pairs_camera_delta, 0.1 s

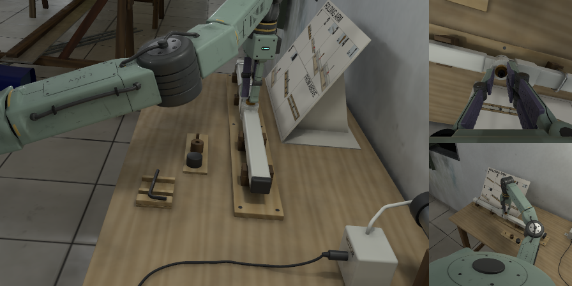R 90 -120 1121, -9 88 47, -23 -48 85, 22. Base. Camera 513, 9 -88 -47

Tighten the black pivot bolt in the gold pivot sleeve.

position x=+0 y=+0 z=+0 rotation rx=+0.6 ry=-5.7 rz=-3.1 | base forward=+0 left=+0 turn_left=+0.0
